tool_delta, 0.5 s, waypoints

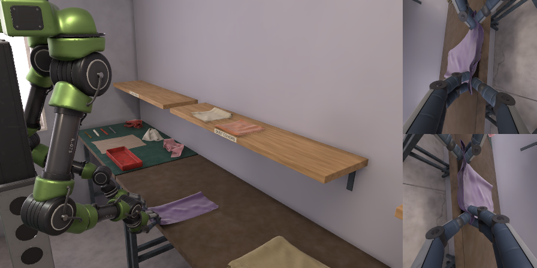R -193 787 1135, 45 46 77, 42 -86 28, 0, tips 0 -6 145, 12 4 148, -12 4 147. L -263 788 1240, 88 46 11, -42 86 -28, 0, tips 0 10 147, 12 -6 148, -12 -7 148. Base. Camera 1607, 0 33 94, 100 0 0

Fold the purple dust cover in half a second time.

R520503452496500499501t500523487i500480489m500481490 L519497453504500501501t500471484i500521488m500521489 B500500500
